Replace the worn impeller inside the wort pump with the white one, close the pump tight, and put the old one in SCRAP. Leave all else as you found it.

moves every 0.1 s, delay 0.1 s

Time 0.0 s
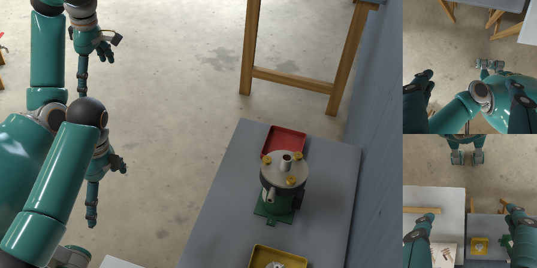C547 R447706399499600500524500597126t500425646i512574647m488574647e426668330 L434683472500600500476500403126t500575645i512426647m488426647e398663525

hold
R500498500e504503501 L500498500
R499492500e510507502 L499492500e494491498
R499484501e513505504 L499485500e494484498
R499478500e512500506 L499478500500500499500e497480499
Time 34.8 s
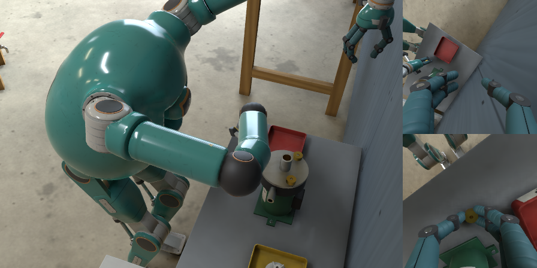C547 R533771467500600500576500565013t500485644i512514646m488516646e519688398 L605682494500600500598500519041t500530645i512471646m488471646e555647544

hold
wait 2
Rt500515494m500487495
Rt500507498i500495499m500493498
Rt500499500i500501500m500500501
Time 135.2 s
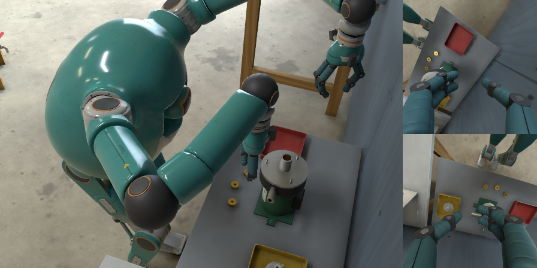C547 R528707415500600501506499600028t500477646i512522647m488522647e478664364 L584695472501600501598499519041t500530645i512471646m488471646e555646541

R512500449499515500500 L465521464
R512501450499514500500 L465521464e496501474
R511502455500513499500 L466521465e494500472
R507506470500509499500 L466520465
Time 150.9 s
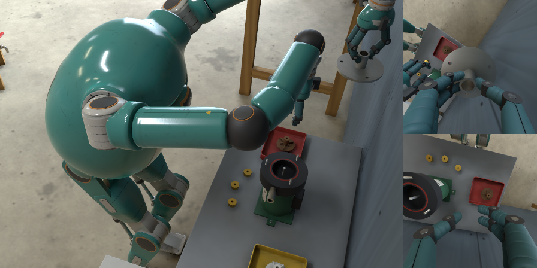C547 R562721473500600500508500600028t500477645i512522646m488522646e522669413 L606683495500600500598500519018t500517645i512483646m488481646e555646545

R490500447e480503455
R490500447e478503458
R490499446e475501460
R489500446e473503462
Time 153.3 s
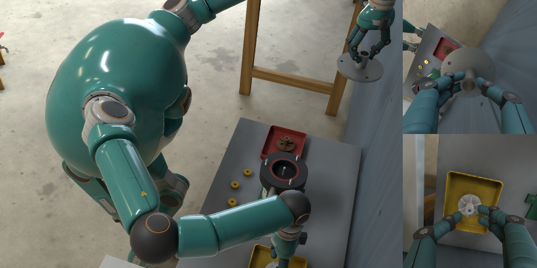C547 R547759386500600500508500600028t500477645i512522646m488522646e479687360 L606683495500600500598500519018t500518646i512484646m488482646e555646545

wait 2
R499506499t500504500i500496500m500496500
R499512498
R498515498i500496500m500496500
R498513499t500504500i500496500m500496500 Lt500472486i500520490m500525488
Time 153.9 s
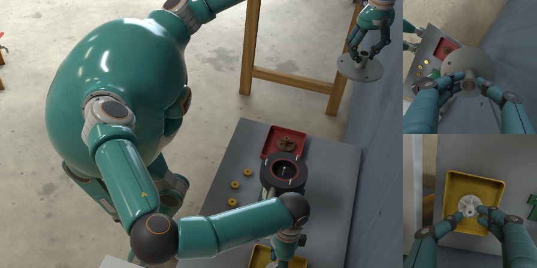C547 R547761386500600500508500600023t500480645i512520646m488520646e479688360 L606683495500600500598500519018t500518646i512484646m488482646e555646545

R499508500i500496500m500496500
Rt500504500i500496500m500496500
Rt500504500i500496500m500496500
Ri500496500m500496500
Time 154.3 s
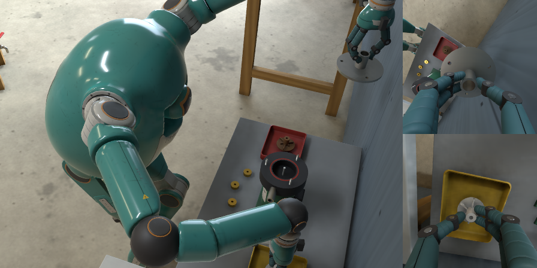C547 R547765386500600500508500600015t500484645i512515646m488516646e479690360 L606683495500600500598500519018t500518645i512484645m488482646e555646545

Rt500504500i500496500m500496500
Rt500499500i500496500m500498500
Rt500503499i500498499m500497499
R500499500t500511495i500492496m500491496
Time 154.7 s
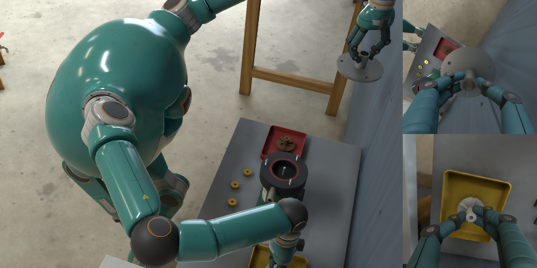C547 R547765386500600500508500600009t500486645i512512647m488513647e479690360 L606683495500600500598500519018t500518645i512484645m488482646e555646545

R500491500t500520491i500487494m500486494
R500481500t500521489i500485493m500484493
R500467500
R499456500m500484493e497479500
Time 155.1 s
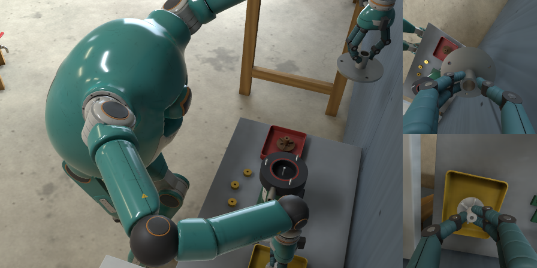C547 R547761386501600500508500600005t500489644i512511646m488511646e478688359 L606683495500600500598500519018t500518645i512484645m488482646e555646545

R499450501t500518491
R499447501i500484493m500483493
R500445501
R500447503
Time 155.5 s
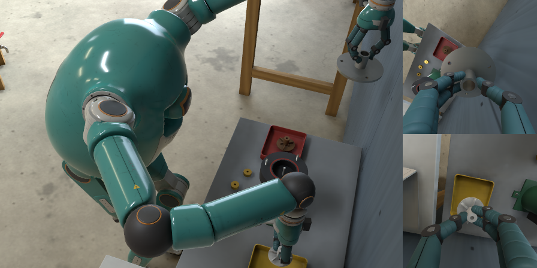C547 R547740386501600500507500600005t500489644i512511646m488511646e477679359 L606683495500600500598500519018t500518645i512484645m488482646e555646545

R501450513e507481506
R503456524e514483510
R505469537e520488511
R506483547e525491514
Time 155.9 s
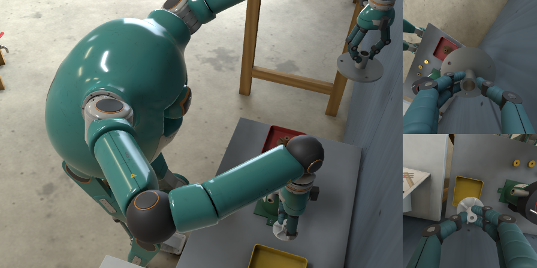C547 R547718391501600499507500600005t500489644i512511646m488511646e479671362 L606683495500600500598500519018t500518645i512484645m488482646e555646545

R506494552e528494516
R507498554e529496518
R507500555e531498522
R507499554e530497524
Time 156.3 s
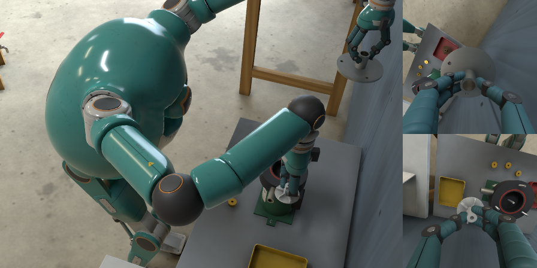C547 R550714413500600499507501600005t500489644i512511646m488511646e491669370 L606683495500600500598500519018t500518645i512484645m488482646e555646545

R507500552e529497526
R506503549e527500526
R504512534e519505518
R502520517e509508507
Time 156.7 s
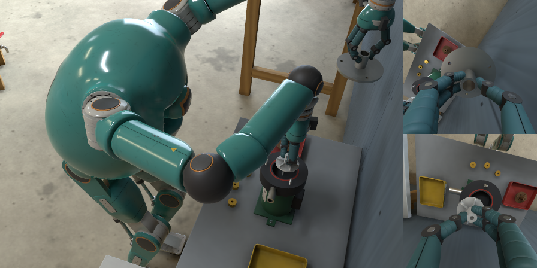C547 R553715436500600499507501600005t500489644i512511646m488511646e504668381 L606683495500600500598500519018t500518645i512484645m488482646e555646545

R500520506e503507501
R500514501e500506498
R500506500
hold
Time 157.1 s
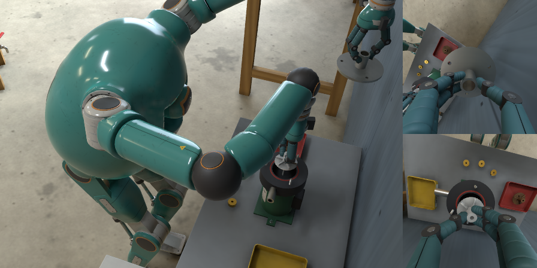C547 R554722440500600499507501600005t500489644i512511646m488511646e507670383 L606682495500600500598500519018t500518645i512484645m488482646e555646545

R499499500
hold
R499500500501500500500 Lt500472485i500519491
R500501499503500499500
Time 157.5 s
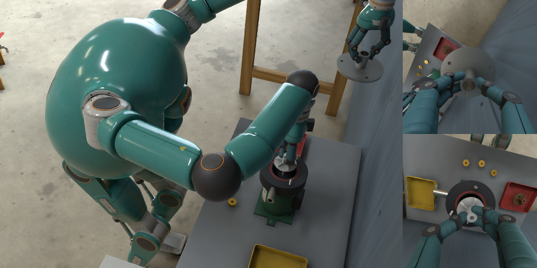C547 R553723440500600499507501600005t500489644i512511646m488511646e507671383 L606683495500600500598500519018t500518645i512484645m488482646e555646545

R500502498504500498500
R499503498504500498500
R499503499503500499500
R500504500502500500500
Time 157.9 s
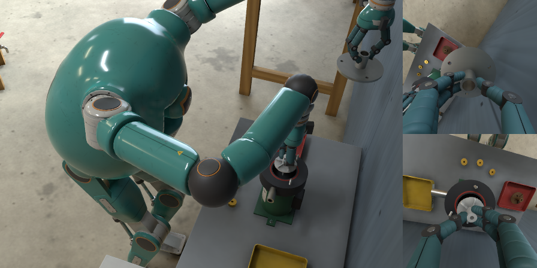C547 R553724440502600504507495600005t500489644i512511646m488511646e505673380 L606683495500600500598500519018t500518645i512484645m488481646e555646545

R500504500
R499505499
R499506499
R499507500
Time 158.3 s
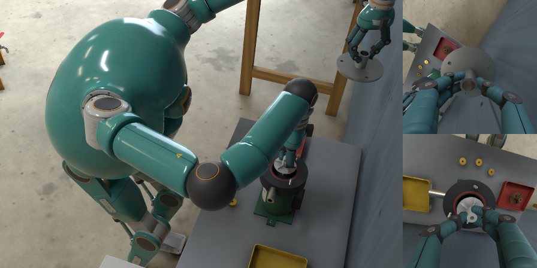C547 R553725440502600506507494600005t500489644i512511646m488511646e504674379 L606683495500600500598500519018t500518645i512484645m488481646e555646545

R499509500
R500510500
R500510500
R499510500
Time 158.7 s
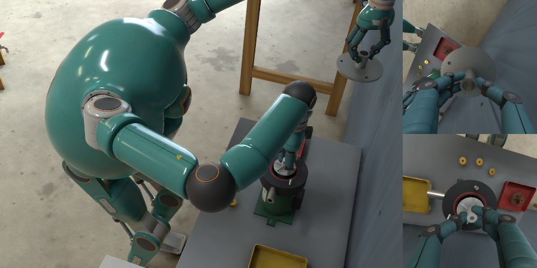C547 R553727440502600506508494600005t500489644i512511646m488511646e504675379 L606683495500600500598500519018t500518645i512484645m488481646e555646545

R499510500
R499510500
R499510500i500485494m500483492
R499510500
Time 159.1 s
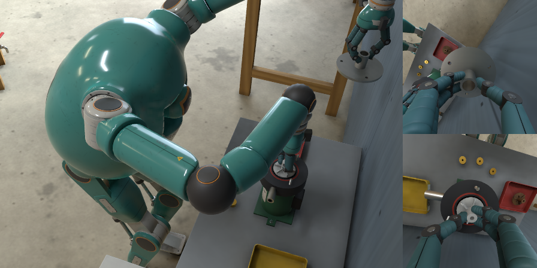C547 R553729440502600506508493600005t500489644i512511646m488511646e504676379 L606683495500600500598500519018t500518645i512484645m488481646e555646545

R500510500
R500510500
R499509500
R499507500
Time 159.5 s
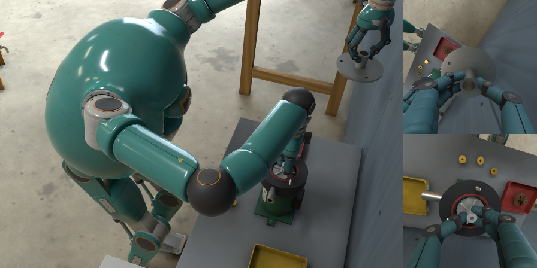C547 R553732440502600506508494600005t500489644i512510646m488511646e504677379 L606683495500600500598500519018t500518645i512484645m488481646e555646545

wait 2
R499504500t500509496i500492497m500491496
R499502500t500501500i500499500m500499500
Rt500499500i500501500m500501500
R500502500t500498500i500502500m500502500
R500500501i500502500
R499498501
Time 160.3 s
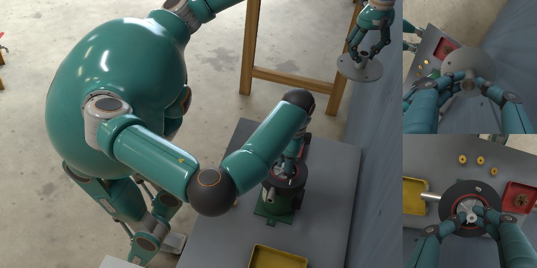C547 R553732440502600506507494600010t500486645i512512646m488513646e504677379 L606683495500600500598500519018t500518645i512484645m488481646e555646545

R499491501499500500500m500501500
R500485502497500501500
R500486508496500501500
R500491514496500501500i500501500
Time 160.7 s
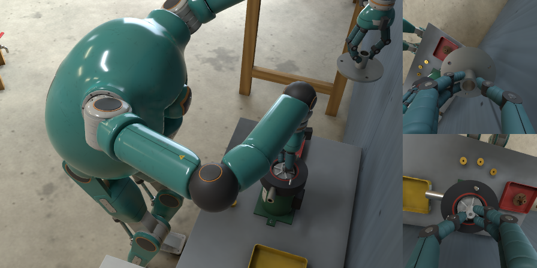C547 R553728441501600503508496600011t500486644i512513646m488514646e505675380 L606683495500600500598500519018t500518645i512484645m488481646e555646545

R501501512497500501500t500499500m500501500
R500508507t500498500i500502500
R499512503t500498501m500502500
R499514501500500500500t500498501
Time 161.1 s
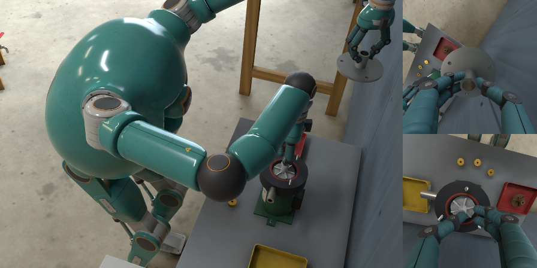C547 R554728445500600500508500600013t500485644i512515646m488515646e509674385 L606683495500600500598500519018t500518645i512484645m488481646e555646545

R499514500t500498502
hold
R499514501t500496503
Rt500496504
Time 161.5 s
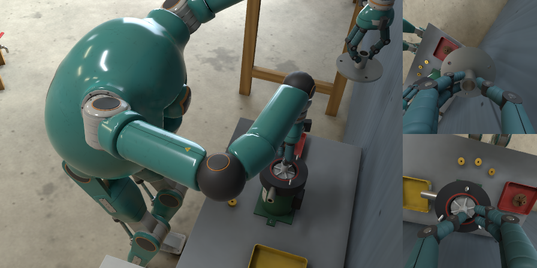C547 R554728445501600498508501600013t500486643i512515646m488516646e509674385 L606683495500600500598500519018t500518645i512484645m488481646e555646545

R499513501t500489504i500506500m500506500
R499507501t500483504i500510500m500509500e499501498
R499500501t500481504e498497498 L500498499
R499492498t500481503 L495500494
R499482497t500485502 L488502487
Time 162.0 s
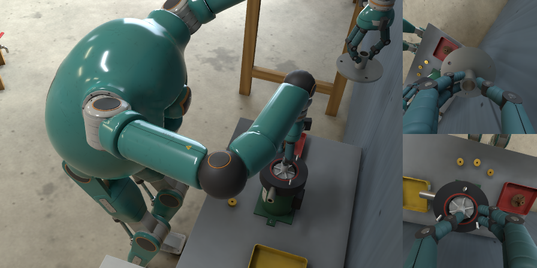C547 R554727446500600499507501600029t500477645i512523646m488523646e510673386 L606683495500600500598500519018t500518645i512484645m488481646e555647545

R498467497t500500499 L479508479
R497458493t500507499 L473513473500499500500
R492462478500503500500 L469516468
R487473462500506500500t500505499e474487477 L467517465500499500500
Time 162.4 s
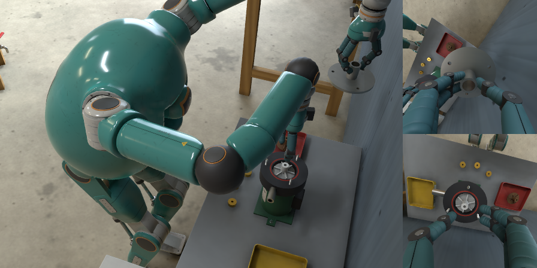C547 R553715443500600500508500600040t500468646i512525646m488525646e508668385 L598687487501600501598499519018t500518645i512484645m488481646e555646545

R483486452500507500500e467493470 L466517463
R482496449500507500500e463499468 L465517464499499500500
R482501449500507501500 L467517466
R482500448500507501500 L467517466500499500500
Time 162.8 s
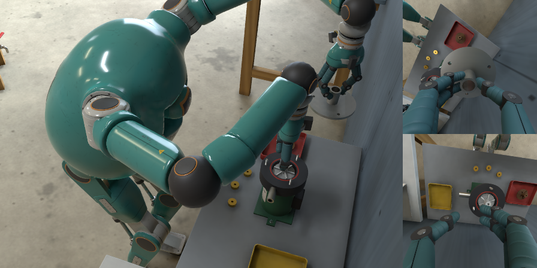C547 R547707424501600500517500599035t500473645i512525646m488525646e494665373 L584696471501600501598499520018t500518645i512484645m488481646e555646539

R482500448500507500500 L467517465500499500500
R482500449500506500500 L467517465500499500500
R483500451500506500500 L467517466500499500500e493500471
R485501456499506500500 L468517467499499500500
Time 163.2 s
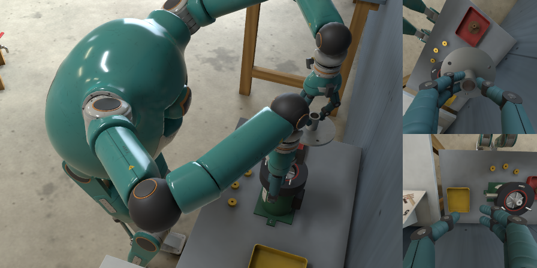C547 R539707402501600500527500596035t500473645i512525646m488525646e478667363 L570704455502600501598498522018t500518645i512484645m488481646e554648528

R489506470499504500500 L473514471499499500500
R495510485 L478514477
R499507495 L486513486
R500503499 L493511493
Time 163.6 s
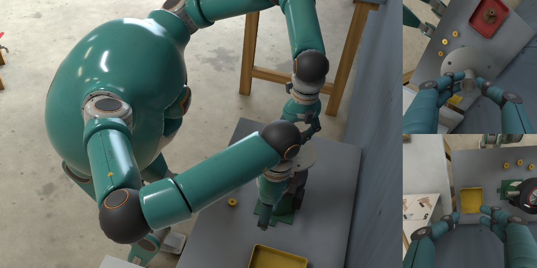C547 R535710388501600500533500594035t500473645i512525646m488525646e468668359 L558712442502600501597498523018t500518645i512484645m488481646e551649517

L497511498
R499500501500501500500 L499510499
L500505500
hold
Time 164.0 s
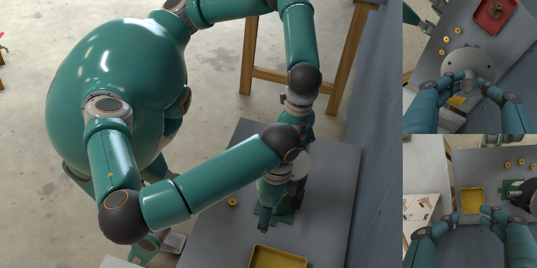C547 R535711388501600500533500594035t500473645i512525646m488525646e467668359 L556718440502600500597498523018t500518645i512484645m488481646e551651514

hold
hold
hold
L499499501
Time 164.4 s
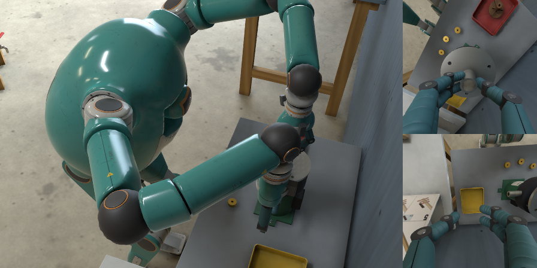C547 R534710388501600500534500594035t500473645i512525646m488525646e467668359 L556718440502600500597498523018t500518645i512484645m488481646e551652514

R500500500 L498500501501499500500
L498501501t500471485i500519492
L499502500
L500503500
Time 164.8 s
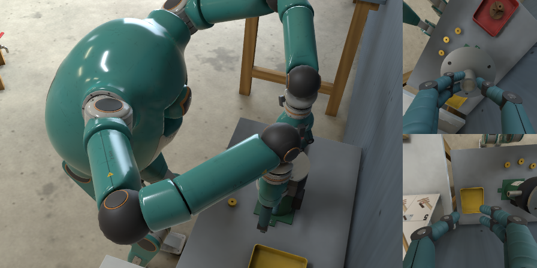C547 R535710388501600500533500594035t500473645i512525646m488525646e467668359 L555719441502600501597498524018t500518645i512484645m488481646e551652514

L499503500
L499503500
L500503500
L500503501
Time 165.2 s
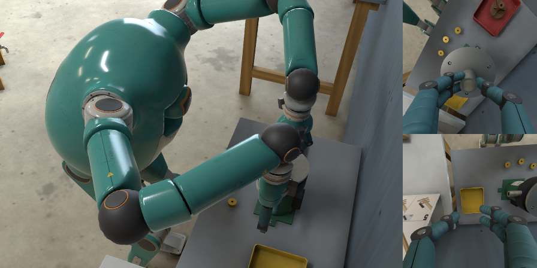C547 R535711388501600500533500594035t500473645i512525646m488525646e467668359 L555721441502600501597498524018t500518645i512484646m488481646e552653514

L499503501
L500503500
L500502500
L500502500
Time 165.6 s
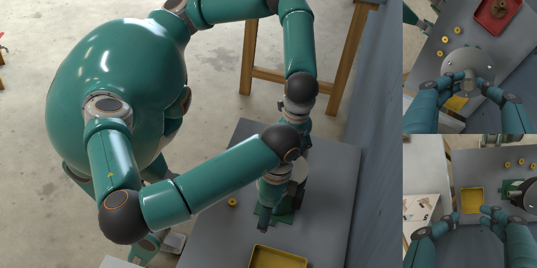C547 R535711388501600500533500594035t500473645i512525646m488525646e467668359 L555724441502600501597498524018t500518645i512484646m488481646e552654514

L499502500
L499502500
hold
hold
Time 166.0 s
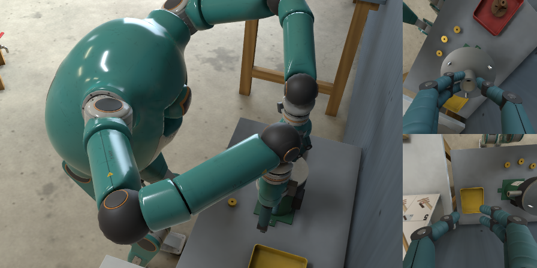C547 R535710388501600500534500594035t500473645i512525646m488525646e467668359 L555725441502600501597498524018t500518645i512484646m488481646e552654514

L500498500
hold
hold
hold
L500498500
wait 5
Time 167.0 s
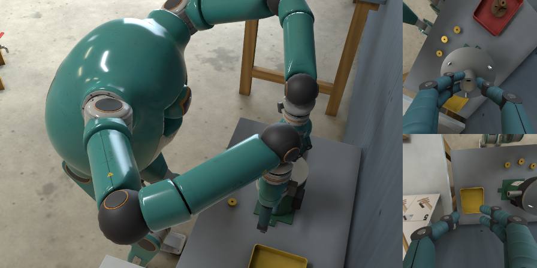C547 R535710388501600500534500594035t500473645i512525646m488525646e467668359 L555725441502600501597498524018t500517645i512484646m488481646e552654514

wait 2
L500500500t500476489i500516494m500520492
Rt500504499i500497500m500497500 L499504500t500491496i500506498m500508497
Rt500501500i500501500m500501500 Lt500501500i500499500m500499500
Rt500506498i500496499m500496499 Lt500502500i500498500m500498500
Rt500499500i500500501m500501500 Lt500502500i500497500m500497500
Rt500499501 L499500500t500503500i500496500m500496500
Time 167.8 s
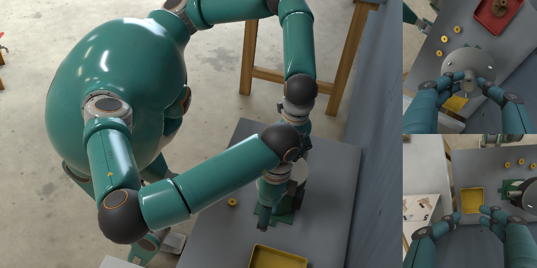C547 R534710388501600500534500594032t500476645i512524646m488524646e467668359 L555725441502600501597498524022t500520646i512482646m488479646e552654514

Ri500501501 L499495500t500510499i500490500m500491500
L499489500t500510500i500490501m500493501
L500485500t500506500i500493501
R500500501 L503481501
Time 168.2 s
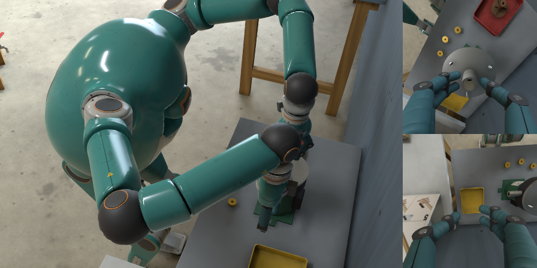C547 R534711388501600500534500594033t500475646i512524647m488524646e467668359 L555723441502600501597498524038t500528645i512474646m488472646e552653514

R498501508500498500500 L510475509
R496503519500497500500 L518471519
R493506532500496500500 L527473528
R490508543500494500500 L532477534
